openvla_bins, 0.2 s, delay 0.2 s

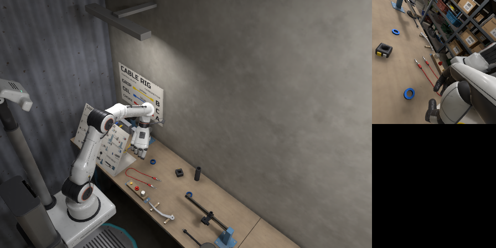R -270 193 1774, -14 68 71, -9 71 -70, 12, tips 24 43 155, 25 90 157, 9 62 105, -14 57 93, -30 55 84. Base. Camera 1439, 8 -73 -68

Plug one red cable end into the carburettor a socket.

140 158 110 121 150 143 22 128 128 128 128 128 128 128 128 128 128 128 128 128 128 128 128 128 128
